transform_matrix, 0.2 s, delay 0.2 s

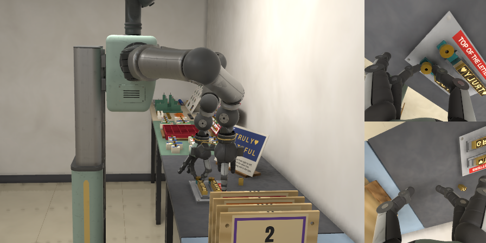R 363 -300 130, 2 5 -100, 26 96 5, 45, tips 0 -32 145, 23 103 129, 0 30 147, -23 101 131. L 326 35 46, -5 3 -100, 64 -77 -6, 19, tips 0 22 144, 23 -77 145, 0 -15 146, -23 -87 142. Base. Camera 52 -1687 611, 11 98 -19, 99 -11 2
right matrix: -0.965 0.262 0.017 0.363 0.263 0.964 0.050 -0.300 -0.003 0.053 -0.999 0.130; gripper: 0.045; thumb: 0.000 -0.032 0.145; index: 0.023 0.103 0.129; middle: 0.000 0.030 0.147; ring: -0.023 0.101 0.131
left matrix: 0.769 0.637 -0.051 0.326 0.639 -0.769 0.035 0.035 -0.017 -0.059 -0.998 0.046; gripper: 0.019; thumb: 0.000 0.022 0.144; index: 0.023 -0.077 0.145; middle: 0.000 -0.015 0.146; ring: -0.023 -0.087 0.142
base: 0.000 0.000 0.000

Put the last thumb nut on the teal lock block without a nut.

right matrix: -0.965 0.262 0.017 0.363 0.263 0.963 0.050 -0.300 -0.003 0.053 -0.999 0.130; index: 0.023 0.104 0.129; ring: -0.023 0.104 0.128
left matrix: 0.704 0.706 -0.081 0.324 0.710 -0.703 0.039 0.037 -0.029 -0.085 -0.996 0.046; gripper: 0.022; thumb: 0.000 0.024 0.145; index: 0.023 -0.077 0.146; middle: 0.000 -0.017 0.147; ring: -0.023 -0.087 0.141
